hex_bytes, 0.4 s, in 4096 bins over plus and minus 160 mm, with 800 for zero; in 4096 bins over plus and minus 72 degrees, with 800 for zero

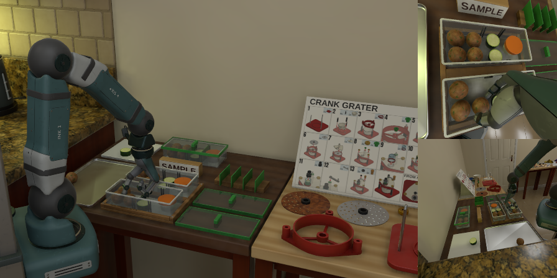R -232 754 1415, -56 80 -21, 75 60 28, 23, tips 15 20 124, 15 73 125, 7 44 68. Base. Camera 797, 0 38 93, 100 1 0

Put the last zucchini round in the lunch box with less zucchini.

9566A95C17D87C7789BD880A7ED7FF8008008008007F982F800800800
